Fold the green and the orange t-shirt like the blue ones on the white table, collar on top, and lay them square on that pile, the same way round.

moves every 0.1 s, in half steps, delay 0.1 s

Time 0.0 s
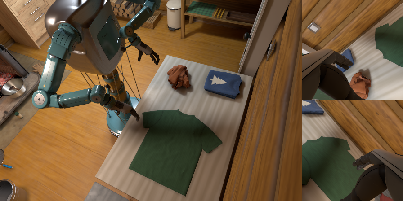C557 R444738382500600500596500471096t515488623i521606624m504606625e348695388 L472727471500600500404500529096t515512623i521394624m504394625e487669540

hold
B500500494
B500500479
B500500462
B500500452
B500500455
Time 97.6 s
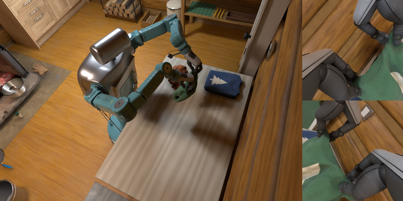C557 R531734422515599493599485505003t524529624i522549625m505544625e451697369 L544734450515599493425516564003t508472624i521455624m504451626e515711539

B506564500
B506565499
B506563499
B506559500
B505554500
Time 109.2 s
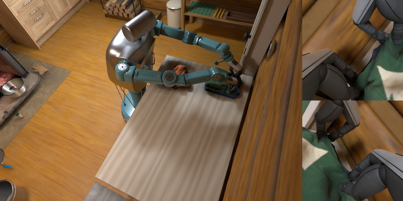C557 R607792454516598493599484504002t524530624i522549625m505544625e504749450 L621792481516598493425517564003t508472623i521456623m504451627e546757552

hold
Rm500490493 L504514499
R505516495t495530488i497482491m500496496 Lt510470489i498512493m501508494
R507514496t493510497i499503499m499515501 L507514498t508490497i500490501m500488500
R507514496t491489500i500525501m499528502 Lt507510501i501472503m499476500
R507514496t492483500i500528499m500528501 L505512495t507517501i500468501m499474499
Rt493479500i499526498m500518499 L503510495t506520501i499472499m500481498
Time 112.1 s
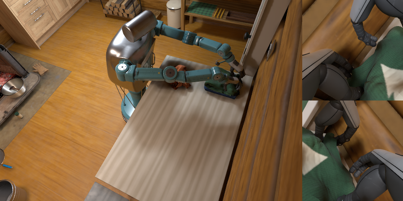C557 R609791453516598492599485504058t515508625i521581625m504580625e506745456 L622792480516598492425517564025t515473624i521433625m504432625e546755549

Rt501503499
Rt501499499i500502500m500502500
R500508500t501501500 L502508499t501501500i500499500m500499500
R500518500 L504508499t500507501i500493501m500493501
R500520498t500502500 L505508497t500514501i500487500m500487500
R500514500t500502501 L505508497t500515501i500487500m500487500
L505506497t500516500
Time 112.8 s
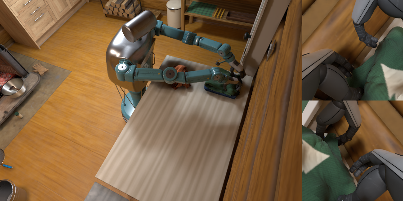C557 R608792453516598492599484504057t515510624i521582625m504582625e505746455 L623792479516598492425517564035t515476624i521426626m504426626e545754548

R503510497 L504506499t500515500
R502508499 Lt501515500
R502506499t501501500 L502504500t501513500
R502500499 L502500500
R502494499t502500500e497494485 L500494500t500509500
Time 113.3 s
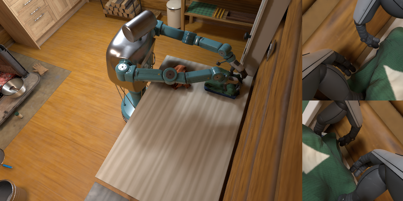C557 R608791454515599492599485504056t515512625i521582625m504582625e505747453 L624792479516598492425517564056t515488624i521418626m504418625e545753547

R500482500e496488481 L500486500
R498474501e497484479 L500476500t500504500
R495466503e495482478 L498468500t500501500
R493468502t499500500e495484476 L498470501t500495500
R489468502 L494470507t500493500
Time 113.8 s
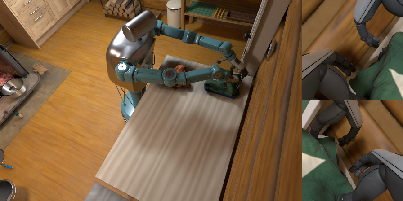C557 R608786454516598492599484504056t516512625i521582625m504582625e505744449 L624787479516598492425517564064t515497624i521418626m504418625e545751547

R482468500 L488468514t500493500
R472468497 L482466524
R464466497 L476466531
R458466496 L472464539
R454466495 L469460542
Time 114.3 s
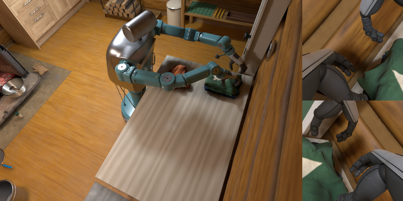C557 R602778454516598492599484504056t515512625i521582625m504582625e501741436 L620778484516598492425517564056t515489624i521418626m504418625e548753556

R464474497 L476470533
R482488500 L488486516
L497498503
L500502500
hold
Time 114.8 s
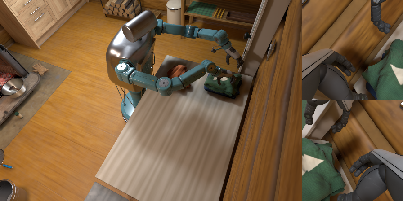C557 R595772453516598492599484504056t515512625i521582625m504582625e496739428 L615772490516598492425517564056t515489624i521418626m504418625e550754565

Li500499500
Lt519495501i501490499m500495501
Lt543469493i502474495m500476502
R500500500 Lt552446477i504454483m500453494
Lt533431460i504456478m500443480
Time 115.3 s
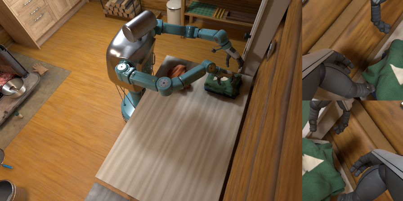C557 R595772453516598493599484504056t515512625i521582625m504582625e496739428 L615772490516598492425517564057t548472622i522399623m504401628e550754565

Lt496434456i503472482m500457476
Lt485459471i502488490
Lt485481486i501492492m500492492
Lt493495497
Ri500501500 Lt496498499
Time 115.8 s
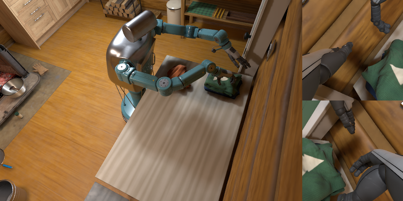C557 R595772453516598492599484504056t515512625i521582625m504582625e496739428 L615772490516598492425517564029t560398575i526360601m504348603e550754565

Rt518509501i501512499m500506501 Lt498499501
Rt544532492i502533493m500525501
Rt552555475i504545484m500549493
Rt532568459i504540479m500553484
Rt498563457i503525482m500538481
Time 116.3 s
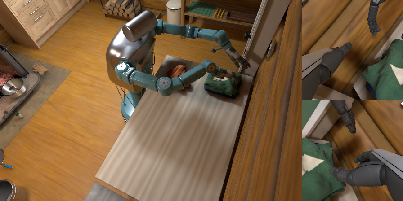C557 R595772453516598492599484504055t568552610i524623615m504621624e496739428 L615772490516598492425517564029t556396575i527357597m504347602e550754565

Rt485539473i502514488m500517488
Ri501508492m500509491
Rt491505499m500507493
Rt495503499i500500499
R495502503500502498500i500499500 L494506501498498500500
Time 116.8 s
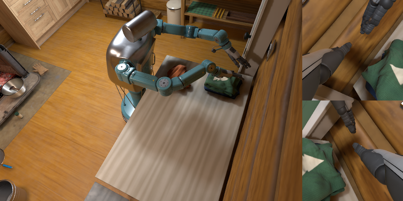C557 R595772453516598492599484504029t557603575i527641600m504652603e496739428 L615772490516598492425517564029t556396575i527357597m504347602e550754565

R490506506501506496500t499501499i500499500 L485512501497496497500
R487510509502508492500i500504495 L477520503493494494500
R486514509502512490500t501499500 L471524501491494494500
R483522510505514489500 L471532501491492494500
R485528511505514487500t499500500e488516481 L473536500490490491500
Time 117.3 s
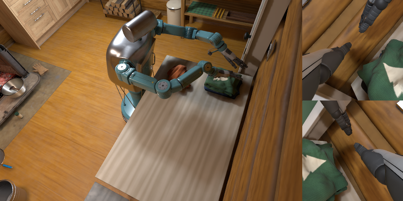C557 R592775455521597493598478496028t556604574i526641600m504654602e495741424 L610776490520597488423524560029t556396575i527357597m504347602e549760570

R487534509505514487500t499500500i500499500 L480540499490490491500
R490536506503516488500 L485540501490492491500
R493540504503516488500i501503496 L492542500491494494500e488530518
R496542501503514488500i501505494 L499544498495496497500
R500548498502508492500 L505548495497498497500
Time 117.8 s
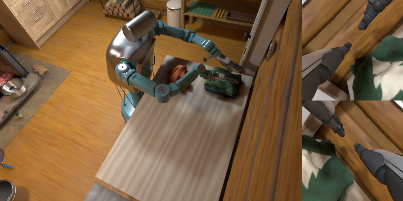C557 R590784457532595493593468482028t555604574i526639602m504654602e492747421 L606787490528594482421534551029t556396575i527357597m504347602e546771576

R505554495 L510550494499500498500
R509558496499500498500 L514550495
R510558494499500496500i500499500 L514546493499500498500
R512554493i500503496 L514542493
R512546493e502518511 L514536495499500498500
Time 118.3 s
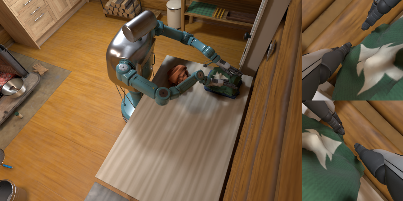C557 R592798455535593492591464480028t555604574i526639602m504654602e491756422 L609799489530593480422536550029t556396575i527357597m504347602e543777575

R512534495500500498500e504512509 L514528495
R508522494 L509520496
R503514497
Ri500499500 L502502500
R500500502498500500500i500503496 Lt500500499
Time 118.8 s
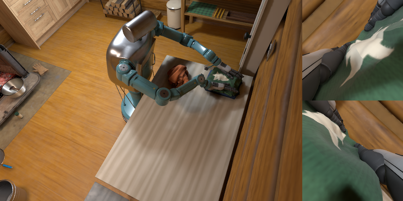C557 R594805454536593492591463480029t555604574i526641601m504654602e492760424 L612805488531593480422537550029t556396575i527357597m504347602e542779573

hold
L500502500
hold
Ri500499500
Ri501503496
R500502500 L500502500t499499500
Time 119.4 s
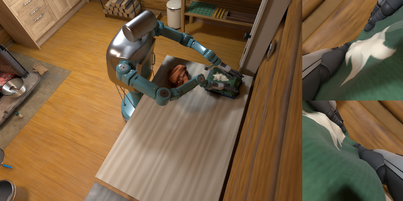C557 R594805454536593491591463480028t555604574i526640601m504654602e492760425 L612805488531593480422537550029t556396574i527357597m504347602e542779573

L500504500
R500504500i500503496 L500506500t499500501
R500504500 L500506500
R500504500i500499500
L500504500
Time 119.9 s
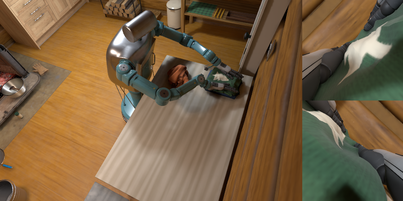C557 R594805454536593491591463480029t555604574i526641600m504654602e492760425 L612806488531593480422537550029t555396574i527356597m504347602e542779573

R500504500i501504495
Ri501506493 L500504500
Ri500506492
Ri500501497
Ri500500499
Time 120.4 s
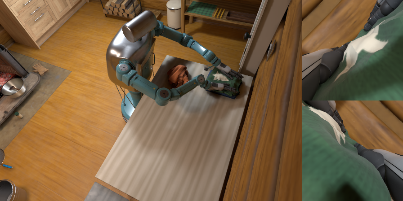C557 R594806454536593491591463480029t555604574i527642599m504654602e492761425 L612806488531593480422537550029t555396574i527356597m504347602e542780573

Ri500499500
Ri500500499
Ri500504494 Lt501500500
Ri501505492
Ri501505492 Li501501500
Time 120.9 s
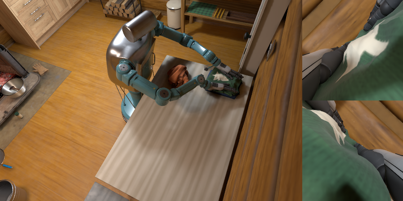C557 R594806454536593491591463480029t555604574i526641600m504654602e492761425 L612806488531593480422537550029t556396574i527356597m504347602e542780573

Ri500501496 Lt501500500
Ri500500499
Ri500500499 Lt499500500
Lt497499500
hold
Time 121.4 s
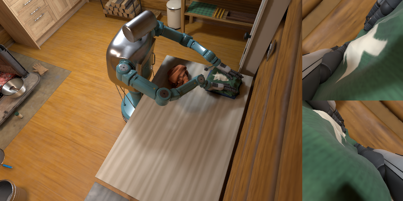C557 R594806454536593491591463480030t555604574i527643597m504654602e492761425 L612806488531593480422537550029t557397574i527357597m504347602e542780573

Lt499500501i499500501
hold
Li499500500
Lt501501500
R500496500 L500496500t502501500
R500486500 L500486502t501500500
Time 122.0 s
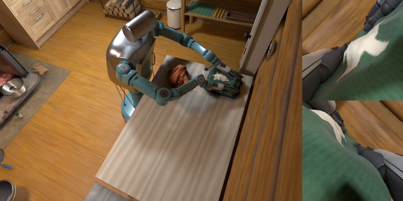C557 R594806454536593491591463480030t555604574i527643597m504654602e492761425 L612806488531593480422537550029t555396575i526357597m504347602e542780573

R498472500 L498470501
R495458503 L495456503
R491446504501500502500 L491446504
R487438503503500505500 L488438507503502505500t499500500
R483436504502500509500e499456487 L483432510506502508500
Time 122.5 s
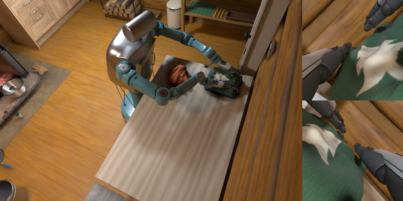C557 R593798455536593492591463480030t555604574i527643597m504654602e492757423 L610798488531593480422537550029t556396575i526357597m504347602e543777574

R476436507502500511500e499452487 L477432517508504510500
R469436509503500511500e497456487 L472436522508504510500
R463440508503500513500e493460486 L469440525508502510500
R461442509503500513500 L469442527507502512500
R459446509503502513500 L466446529507502512500
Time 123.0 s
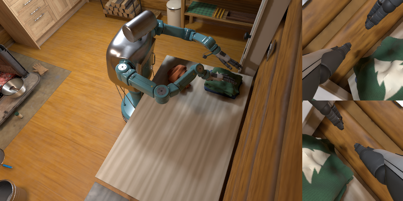C557 R586783456529596494593471479030t555604574i527643597m504654602e491746419 L605782493524596484421529554029t555396575i526357597m504347602e547768577

R458450511504502515500 L464452528509502513500
R454454512504502517500 L461454532509502513500
R454456513504502515500 L459456533509502513500
R454460513503500515500 L460462531507502512500
R458468511503500513500 L464468528507500512500e507474514
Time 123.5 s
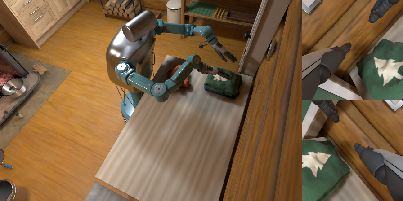C557 R573768460515599497596485477030t555604574i527643597m504654602e489738417 L594768502512599492420515557029t555396575i526357597m504347602e549761580

R467476509502502511500e495476497 L472480524506500510500
R478486505 L480486516505502505500
R489494503501500504500
hold
hold
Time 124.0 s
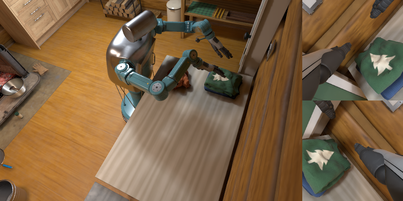C557 R565763462507600498597493476030t555604574i527643597m504654602e488733416 L587763507506600496419507559029t555396575i526357597m504347602e550757582

R502500500
hold
R500504508500496500500 L509504498500502500500
R500508518500492500500 L521512497500506500500
R501514531500488500500 L536522496500512502500
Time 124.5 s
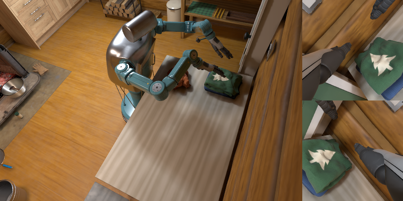C557 R565763463506600499597494478030t555604574i527643597m504654602e488733417 L588763507506600496420507560029t555396575i526357597m504347602e550757582

R501520539500482500500 L547528495501516502500
R501528546500478502500 L553532492502518500500
R501532548500476502500 L556536491502520500500
R501536548500474502500 L551540492500522502500
R502536544500474502500 L547542491500522502500
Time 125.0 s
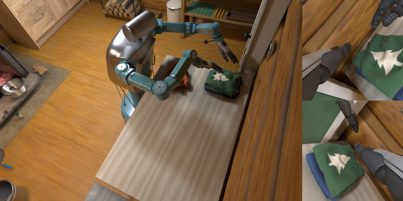C557 R565770474505600499600495496030t555604574i527643597m504654602e491737419 L601771505503600497431505572029t555396575i526357597m504347602e550758580

R501538539501474502500 L539542491500522500500
R502538535501474502500 L533542490502522500500
R502540533500478502500e508516510 L528544488502518500500
R503544532499482504500 L522546487504514501500
R502546525499484504500 L517548488504512501500
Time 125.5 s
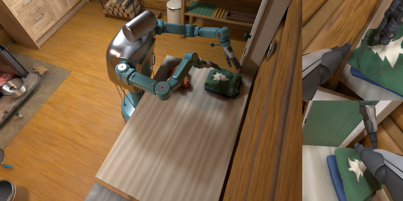C557 R565780484503600500598497518030t555604574i527643597m504654602e493742423 L610783502501600497445503583029t555396575i526357597m504347602e550758573

R501548521499484504500 L513546489504510501500
R501548513500490502500 L508544492502508500500
R501546506501496502500 L503540495
R500542502 L503534497
R500538502 L502530499
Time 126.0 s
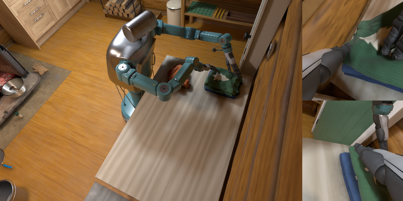C557 R566792488500600500596500528030t555604574i527643597m504654602e495749425 L612794500500600500451500587029t555396575i526357597m504347602e549760567

R500532500 L500524498
R500524500 L500518500
R500512500 L500510500i501500501
R500506500 Lm501500500
Rm501499501
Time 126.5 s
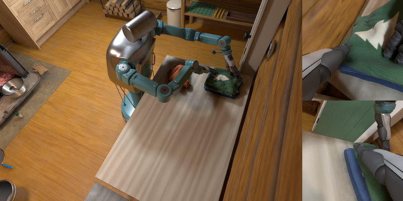C557 R566798488500600500596500527030t555604574i527643596m504654601e494753425 L612799500500600499451501587030t555396575i527355596m504346601e548763567

hold
Lm500501501
Rm501498501 Li500502502
Lm500501502
R496502501 L502502500
R491502504m500498502 L504504501
R488500507m500498503 L504502499
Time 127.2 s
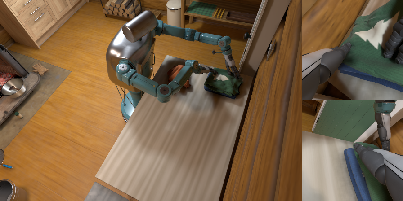C557 R565799488501600500596499527030t555604574i527644596m505654600e494753425 L613799500500600499451501587030t555396575i527356596m505346601e548763567

R488500507i500500501 L504502499i499502502m499501501
R488502507e499492498 L506502499
R486502509m501498503 L506502499m499501501
R486500509 L506502501
R488502507 L506504501
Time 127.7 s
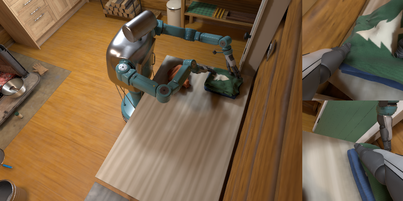C557 R562799490501600500596499527031t555604574i527644597m504654601e494752425 L614799500500600499451501587030t555396575i527357597m505347602e548761566

R490502506m501497503
R493502504 L504502499i499500501
Lm499501500
Rm502497504 Li499501501
R500502502 L500500500i500500499
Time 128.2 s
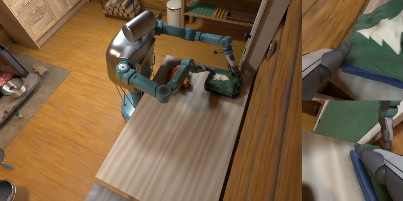C557 R560799491501600500596499527030t555604574i527644597m504654601e493753424 L615799500500600499451501587030t555396575i527356597m505347602e549760564

Li500500499
Rm502496504 Li500501501
hold
hold
Lm499500500
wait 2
Li501501501m500500501
hold
Lm500500501
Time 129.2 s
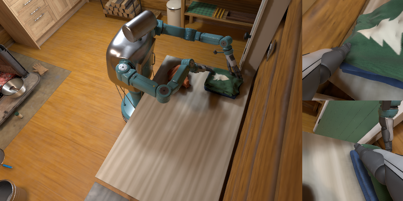C557 R560799491501600500596499527030t555604574i527644597m504653602e493753424 L615799500500600499451501587030t555396575i526357597m504347602e549760564

Rm503497504
hold
hold
R500488500m502496504 L500490500
R498474500 L500476500m500500499
